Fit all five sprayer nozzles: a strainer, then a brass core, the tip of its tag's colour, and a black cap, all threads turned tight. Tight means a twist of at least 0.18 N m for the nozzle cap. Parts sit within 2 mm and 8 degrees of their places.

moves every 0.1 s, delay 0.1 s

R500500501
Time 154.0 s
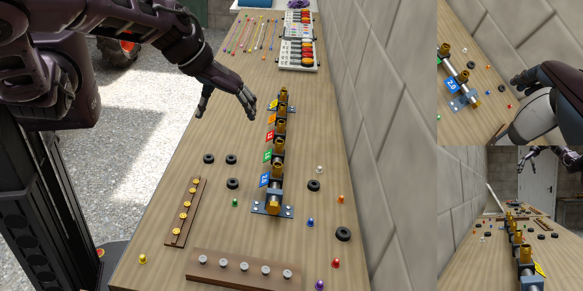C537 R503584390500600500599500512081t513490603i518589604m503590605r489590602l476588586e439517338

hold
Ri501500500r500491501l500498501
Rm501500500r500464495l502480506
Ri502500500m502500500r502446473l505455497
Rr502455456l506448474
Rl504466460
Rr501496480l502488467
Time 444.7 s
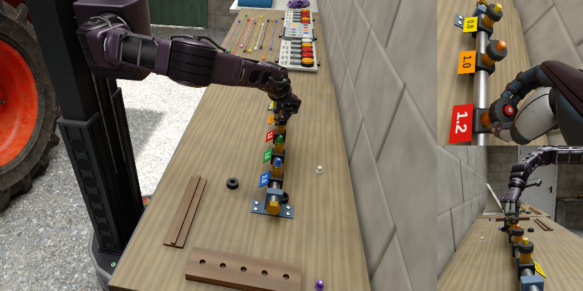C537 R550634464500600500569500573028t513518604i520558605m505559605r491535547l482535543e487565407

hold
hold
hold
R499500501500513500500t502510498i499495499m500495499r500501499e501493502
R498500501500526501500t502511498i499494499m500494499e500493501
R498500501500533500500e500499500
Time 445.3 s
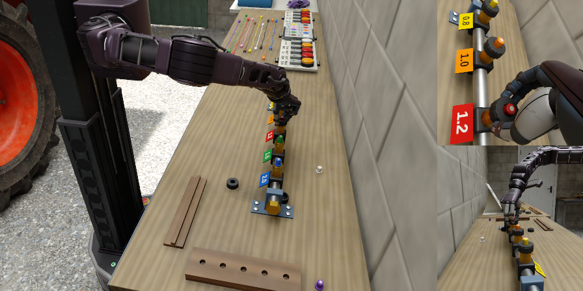C537 R550634464500600500576500565028t513519604i520559605m506560605r491536547l482535543e487565408

R498500501500540500500
R499500501500548500500
R500500501500554500500
R499500502499556500500e518505527
R499500502499557500500e523489541
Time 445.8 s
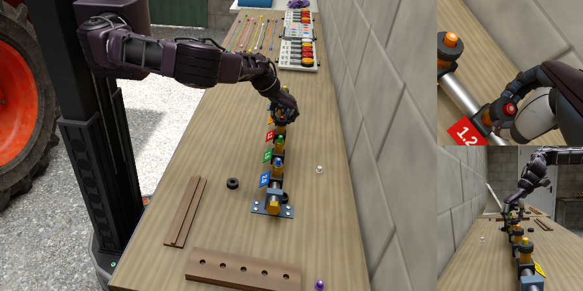C537 R550634464499600501600501494028t513520604i521559605m506560606r491536547l482535542e490567410

R499500502499556500500e524472554
R498500502499556500500e521469561
R498500501499557500500e516472565
R498500501499556501500e511482562
R498500500499555501500t502510498e508492560
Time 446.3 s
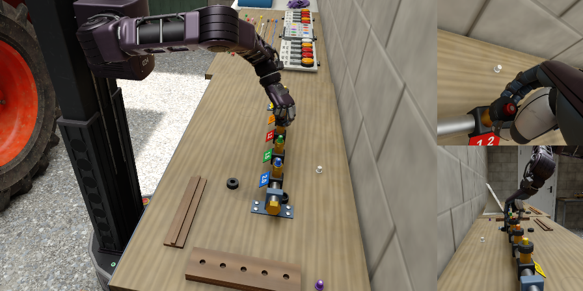C537 R550634464500600500552500415027t513519604i521559605m506559606r491536547l482535542e500557435

R499500501499539500500t500505499i499497499m500498499e504498543
R499500502500516500500t499500500i500501500m500501500
R499500501500486500500t499498500i500503500m500503500e499498490
R499500500500461500500t500495500i500504500m500504500e496493469
R499500500500446500500t500494500i500506500m500505500r500500501l500499501
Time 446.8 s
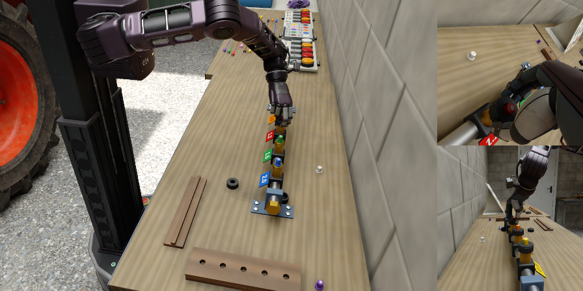C537 R550635464500600500525500403031t513518604i521561605m506562606r491536547l482535542e502554450

R498500501501441500500i500504500r500498505l500498504e490498448
R498500501501441500500t500498500m500501500r500499504e487507442
R499500501501442500500i499500500r500499503l501499505e483519438
R500500500500442500500r500498503e480516445
R500500500500442500500r500498503l501500503e479515453
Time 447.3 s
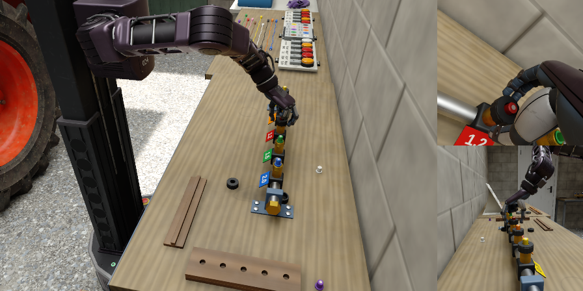C537 R550635464499600500595501468040t513513604i520565605m506565606r491534551l482533547e496555426

R500500501500447499500
R500500501501454500500
R500500501501459500500t499504500i500496500m500496500r500501502l500500501
R501499501501471499500t499505500i500495500m500494500
R501498501501486499500i500495500e499498499
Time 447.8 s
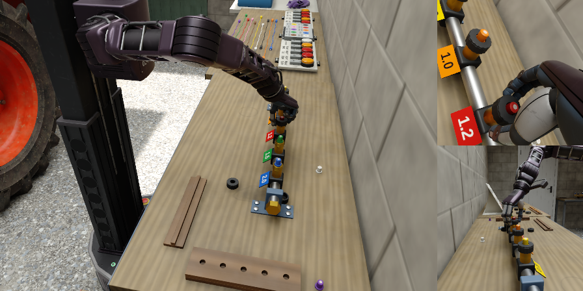C537 R550635464499600500588501548037t513514604i520563605m506563606r492533555l482533550e489556413

R500499500500495500500t500504500i500495500m500494500
R499500500t500499500i500495500m500494499e498508494
R498501501499510500500t500501500i500499500m500498499e498515492
R498501501499524500500t500506499i500498499m499497498r500500499l500500499e497524489
R498500500500535500500t501511498i499496499m499495498r500500497l500500498
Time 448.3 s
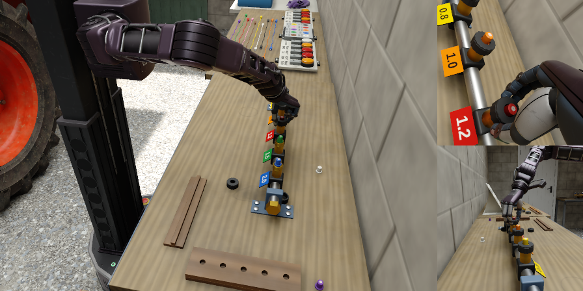C537 R550635464500600500588501548031t512517605i520559606m506560606r492534555l482533550e489558411

R499499500500544500500t502512498i499494499m499493498l501500498
R500499500500553499500t502510498m500492498l501500498
R500499501499560499500t500509498i499492498r500500498l501501498e520502533
R499500501499561500500i499493498r500500498e524487548
R499500501499561500500r500500498l500500498e523474559
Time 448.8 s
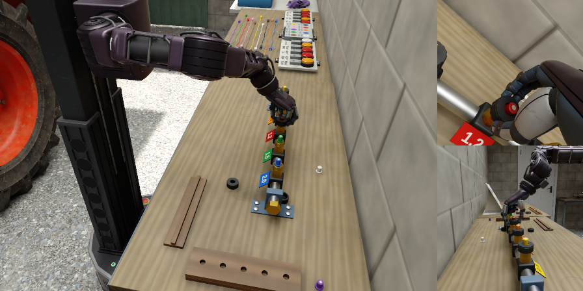C537 R550635464500600501594501467028t513519604i520559605m505559605r492534552l483533547e493566416

R498499501499561500500e519473566
R498499500499560500500r500500498l500500498e514479567
R498499500499560500500i499495499m500494498e509490564
R499499501499545500500t500505499i500498499m500497499e504497547
R499499502500520500500t500501500i500501500m500501500r500500501l500500501
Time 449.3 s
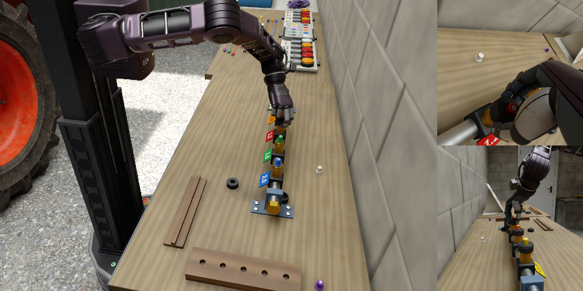C537 R550635464500600500520500402028t513518604i520559605m506558605r492533549l482534545e502555446

R499499501500489500500t500498500i500502500m500502500e499498492
R499499500500463500500t500495500i500504500m500504500
R499499500500447500500i500504500m500504500e492487460
R498500501501442500500t500497500i500503500e490497448
R499500502501441500500m500503500r500500502l500500501e487506442
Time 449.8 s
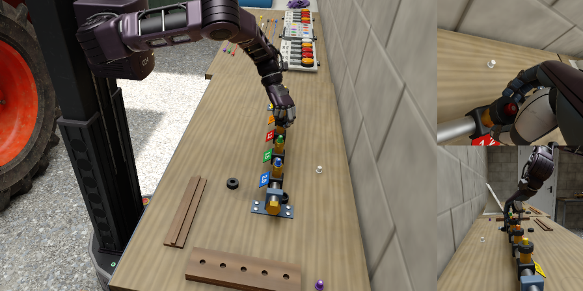C537 R550635464499600499558500419037t512514604i520564605m506563606r492533550l482534546e501553443

R499500501501441500500i500501500m500501500e483517438
R499499501501442500500l500500501e480517443
R499499500501442499500r500500502l500500501e479514452
R499499501500446499500l500500501e481508464
R499500501500452500500r500500502l500500501
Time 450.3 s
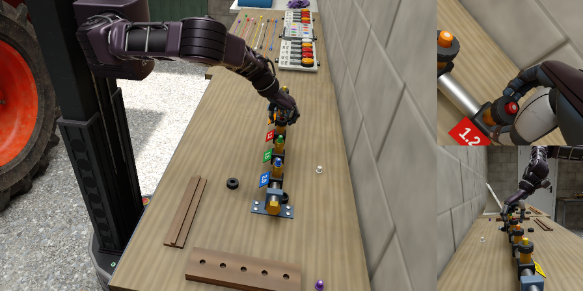C537 R550635464499600500600501505039t512513604i520565605m506565606r492533553l482534547e493558417

R500500501501458501500t500502500i500498500m499497499r500501502l501499503
R501499501501470500500t500505500i500496500m499494499
R502498501501485498500i500496500m500495500
R500499501500494499500t500505500i500496500m500496500
Rt500499500i500496500m500496500e498504496
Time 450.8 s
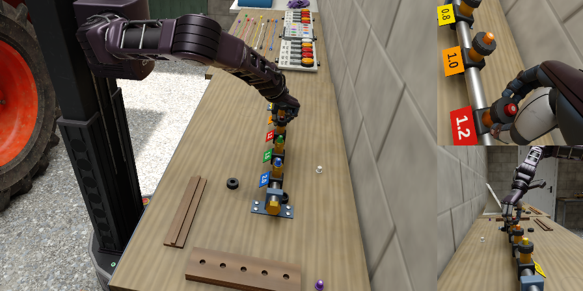C537 R550635464500600500584500554032t513516604i520561605m505560605r492534555l482533550e489556413

R498500501500508501500i500496500m500499500e498512493
R498501501500523501500t500501500i500501500e497524489
R499500500499534500500t500506499i499499500m500498499l500500499
R500500500499544499500t501511498i499497499m500495498r500500498l500500498
R500499501499552499500t501512498i499494499m500493498
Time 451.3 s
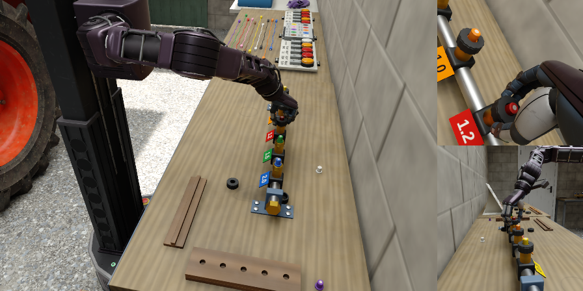C537 R550635464499600500597501526030t513518604i520560605m505561605r492534555l482533550e489562410

R500499501500558499500t500507499i500496499m500495499r500500497l501500498e518505529
R499499501500560500500t500508499m500494499l501500498e523490545
R499500501499561500500t500509498i499496499r500500498e523476558
R499500501499561500500t500508498r500500498l500500498e520473566
R499500500499561500500t500506499i499497500m499495499r500500498l500500498e514478567
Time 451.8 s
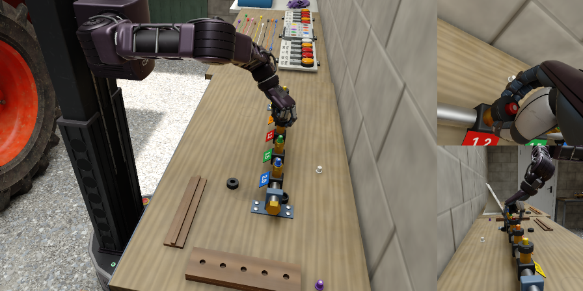C537 R550636464499600501574501433028t513519604i520559605m506560605r492534552l483533547e498561426

R499499499499560500500t501508498m499494498r500500498e509489562
R499499500499548500500t500504499i500498499m500497499r500500499e504496548
R498499501t500501500i500501500m501501500r500500501l500500501
R498499501500504500500t500499500i500503500m501503500
Rt500496500i500505500m500504500
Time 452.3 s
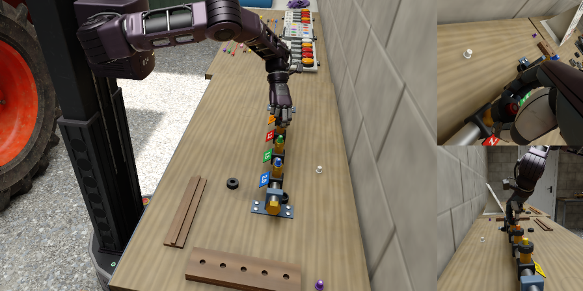C537 R550635464500600500510500401030t512518604i520560605m506561605r492534551l483533546e503556452

Rm500504500
Ri500502500
Ri500501500m500502500r500500502l500500501
R499500501500497500500t500499500m499501500
R499499500500480500500i500501500l500500501e498495484
R499499500500461500500r499500502l500500501
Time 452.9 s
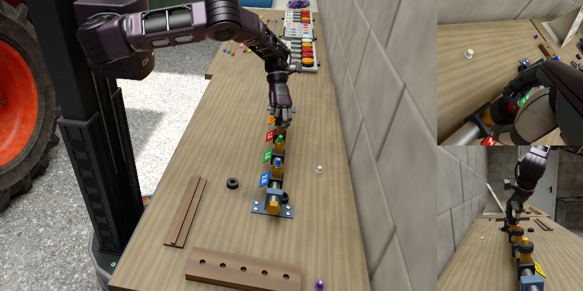C537 R550635464500600500513500401038t512514604i520564605m506565606r492534553l482533547e502556451

R499499500500449500500l500500501e492487463
R498500501501446500500l500500501e491502450
R499499502501446500500r500500501l500500501e488512442
R499500501501447500500r500500501l500500502e485517443
R499500500500447499500
